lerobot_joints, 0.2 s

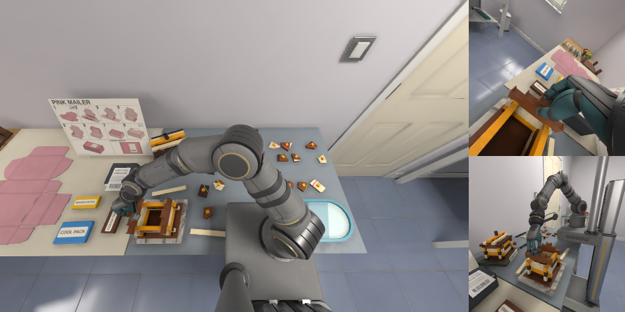R joints -46 40 36 94 -2 19 -17, 130 530 157, -18 0 -98, -2 100 1, 10, tips 13 28 104, 18 50 105, 3 51 105. Torso joints 586. Base. Head 0 58. Camera 8 160 744, 53 0 -85, 0 -100 0
{"j1.pos": -46.4, "j2.pos": 39.5, "j3.pos": 36.1, "j4.pos": 94.3, "j5.pos": -2.1, "j6.pos": 18.8, "j7.pos": -16.7, "grip.pos": 12, "thumb_x.pos": 13.1, "thumb_y.pos": 28.1, "thumb_z.pos": 104.4, "index_x.pos": 17.8, "index_y.pos": 50.4, "index_z.pos": 105.1, "middle_x.pos": 3.2, "middle_y.pos": 50.8, "middle_z.pos": 104.5, "t1.pos": 586.1, "forward.pos": 0.0, "left.pos": 0.0, "turn_left.pos": 0.0, "pan.pos": 0.0, "tilt.pos": 58.1}

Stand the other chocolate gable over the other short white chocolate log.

{"j1.pos": -46.0, "j2.pos": 40.4, "j3.pos": 36.3, "j4.pos": 94.5, "j5.pos": -2.1, "j6.pos": 18.1, "j7.pos": -17.3, "grip.pos": 0, "thumb_x.pos": 13.9, "thumb_y.pos": 36.3, "thumb_z.pos": 101.7, "index_x.pos": 17.5, "index_y.pos": 44.7, "index_z.pos": 103.3, "middle_x.pos": 3.5, "middle_y.pos": 47.3, "middle_z.pos": 102.9, "t1.pos": 586.2, "forward.pos": 0.1, "left.pos": 0.0, "turn_left.pos": 0.0, "pan.pos": 0.0, "tilt.pos": 58.1}
